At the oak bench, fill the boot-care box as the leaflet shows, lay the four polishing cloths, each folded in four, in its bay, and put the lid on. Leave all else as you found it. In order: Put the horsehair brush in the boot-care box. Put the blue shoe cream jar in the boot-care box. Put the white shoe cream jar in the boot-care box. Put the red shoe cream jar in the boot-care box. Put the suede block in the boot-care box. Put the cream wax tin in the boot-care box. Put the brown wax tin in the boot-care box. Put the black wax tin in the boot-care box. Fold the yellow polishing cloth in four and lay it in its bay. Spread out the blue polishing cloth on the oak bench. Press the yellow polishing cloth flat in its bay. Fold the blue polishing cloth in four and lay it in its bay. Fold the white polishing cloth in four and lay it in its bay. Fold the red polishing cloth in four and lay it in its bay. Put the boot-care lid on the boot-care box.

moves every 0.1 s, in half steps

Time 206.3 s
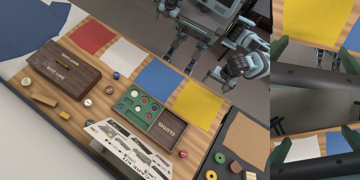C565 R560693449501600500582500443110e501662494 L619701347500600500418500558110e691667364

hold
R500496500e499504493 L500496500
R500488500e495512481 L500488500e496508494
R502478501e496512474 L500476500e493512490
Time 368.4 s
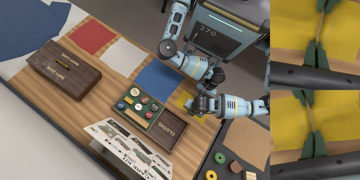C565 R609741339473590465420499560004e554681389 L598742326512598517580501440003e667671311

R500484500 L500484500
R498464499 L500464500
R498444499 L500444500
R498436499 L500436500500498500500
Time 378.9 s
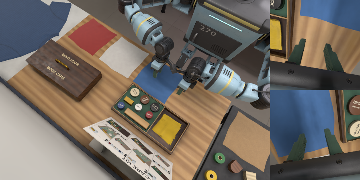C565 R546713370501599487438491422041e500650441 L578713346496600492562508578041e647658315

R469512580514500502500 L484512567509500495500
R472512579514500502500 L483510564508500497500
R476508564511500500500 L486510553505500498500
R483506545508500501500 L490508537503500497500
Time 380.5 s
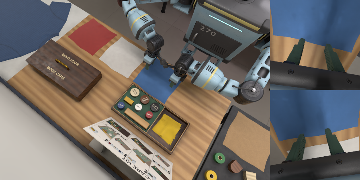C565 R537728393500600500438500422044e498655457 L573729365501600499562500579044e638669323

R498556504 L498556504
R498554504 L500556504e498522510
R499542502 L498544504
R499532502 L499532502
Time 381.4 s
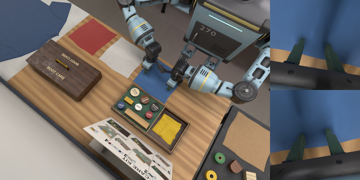C565 R537742394500600500438500422044e499661455 L573743366500600499562500579044e638675326

R500502500 L500502500
R500504500 L500504500
R500506500 L500506500
R500506500
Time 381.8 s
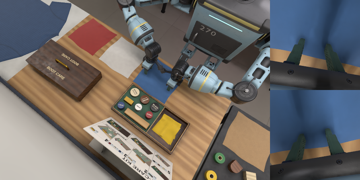C565 R537742394500600500438501422044e499661455 L573743366500600500562500579044e638675326

R500508500
R500508500500500500500
hold
R500506500
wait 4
R500504500500500500496 L500506500500500500495
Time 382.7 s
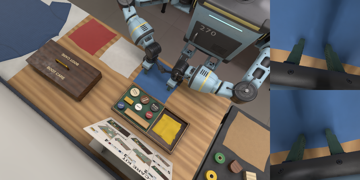C565 R537742394500600500438500422044e499661455 L573743366500600500562500579044e638675326

hold
L500504500
R500506500
R499506502500500500494 L500506500500500500495
hold
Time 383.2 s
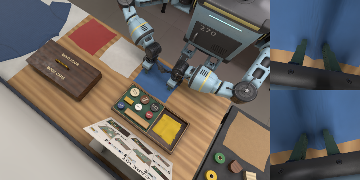C565 R537742394500600500438500422034e499661455 L573743366500600500562500579035e638675326

hold
hold
R500506500500500500495 L500506500500500500495
hold
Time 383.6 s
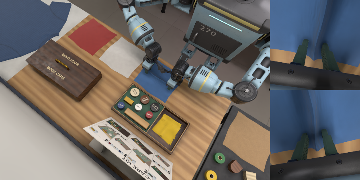C565 R537742394500600500438500422030e499661455 L573743366500600500562500579030e638675326

hold
hold
R497506501501500498495 L500506500500500500495
hold
R499506502500500500500
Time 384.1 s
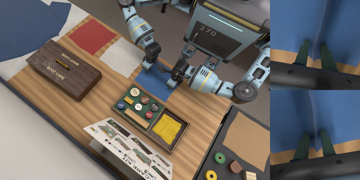C565 R537742394500600501438501422025e499661455 L573743366500600500562500579025e638675326

hold
R500506500500500500495 L501506498499500497495
hold
L500506500500500500500
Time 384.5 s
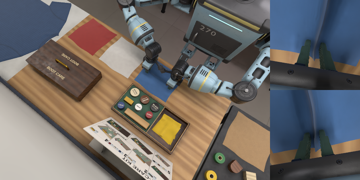C565 R537742394500600500438500422020e499661455 L573743366501600500562500578020e637675326

hold
R499506502500500500495 L501506498500500500495
hold
hold
hold
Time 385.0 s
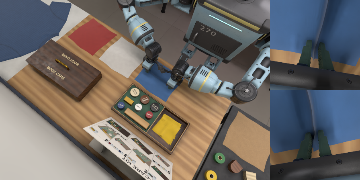C565 R537742394500600500438500422015e499661455 L573743366500600500562500578015e638675326

R497506501500500500495 L501506498500500500495
hold
hold
hold
R498508499500500500495 L500506500499500497495
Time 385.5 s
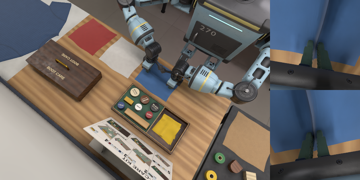C565 R537742394500600500438500422010e499661456 L573743366500600500562500578011e638675326

R500508500500500500495 L500506500499500497495
R499506502 L500506500500500500495
hold
hold
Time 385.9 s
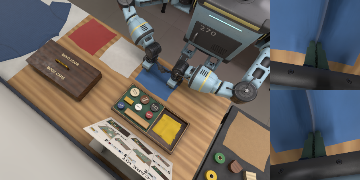C565 R537742394500600500438500422002e499661456 L573743366500600500562500578002e638675326

hold
hold
hold
hold
hold
hold
R499508502
hold
hold
R499506502
L500508500
hold
L501506498
hold
hold
hold
hold
hold
R499508502
hold
hold
R499506502
hold
hold
hold
hold
hold
hold
R499508502
hold
L500508500
R499506502
L500506500
hold
hold
hold
hold
hold
hold
R499508502
hold
R499506502
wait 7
R498492499 L501492498
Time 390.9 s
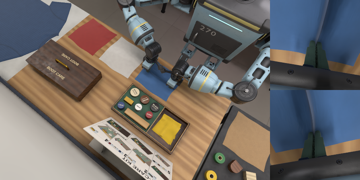C565 R537742394500600500438500422002e499661456 L573743366500600500562500578002e638675326

R498476499 L499474497
R497458497 L497456497
R499446497 L499448497
R500444496 L500444496
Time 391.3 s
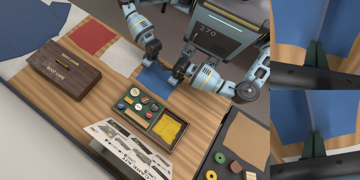C565 R536734393500600500438500422002e498658457 L572734365500600500562500578002e638671324

R502446490503502499500 L503446493
R507448484 L509448484
R512450477500500500500 L514450478
R516456472e501478468 L519454471
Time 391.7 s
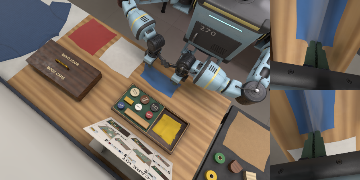C565 R538722390501600500438501422002e498654454 L574722362500600500562500578002e640665321

R521460468 L521460468e527472477
R522464464 L524464465e532472477
R526468461 L526468461
R529480458 L529478458
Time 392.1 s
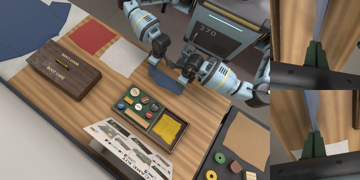C565 R542715383501600500438501422002e499649445 L578715356500600500562500578002e646660316

R529486454 L531486455
R532494453 L533494453
R532498453 L533498453
R532500453 L533500453
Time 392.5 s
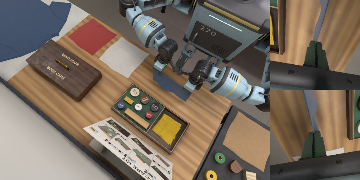C565 R550712372501600501438501422002e502649432 L586712344500600500562500578002e656659311

R532502453 L532500453
R532502453 L532500451
R532502453 L534502452
R532500453 L533502453
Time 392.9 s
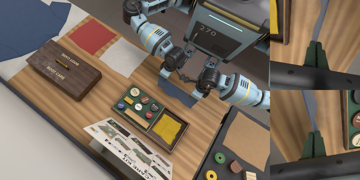C565 R557712361501600501438501422002e508650420 L593712334500600500562500578002e666658308

R531500455e530496452 L533500453e543492491
R530502452 L531500450e543490492
R524502449 L525502448e535494494
R507504449 L510504448e519498497
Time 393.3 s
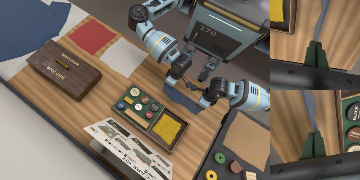C565 R563712350501600501438501422002e515650410 L599712323500600500562500578002e675657307

R491506450 L496504450e503500499
R482504462 L485502460500500500500e491498500
R480506476 L483504473
R488502488 L490502487
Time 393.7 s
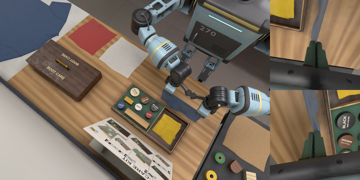C565 R561713341501600501438501422002e518651406 L597713314500600500562500578002e674657307

R495500498
R497500501
L500500500
hold
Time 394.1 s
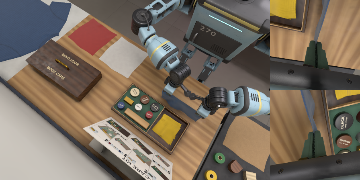C565 R560713341501600500438501422002e518651406 L596713314500600500562500578002e674657307

hold
hold
hold
hold
